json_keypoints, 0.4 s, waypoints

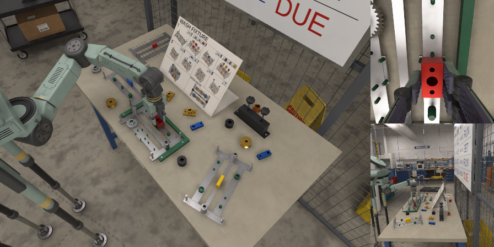R 665 -174 49, 0 -1 -100, 100 0 0, 28. Base. Camera 325 -774 958, 37 45 -81, 76 -64 0
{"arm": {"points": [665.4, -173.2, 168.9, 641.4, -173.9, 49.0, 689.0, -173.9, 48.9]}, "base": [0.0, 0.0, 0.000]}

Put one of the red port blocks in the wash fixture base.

{"arm": {"points": [665.3, -173.2, 162.2, 646.3, -173.9, 42.2, 684.1, -173.9, 42.2]}, "base": [0.0, -0.1, 0.000]}
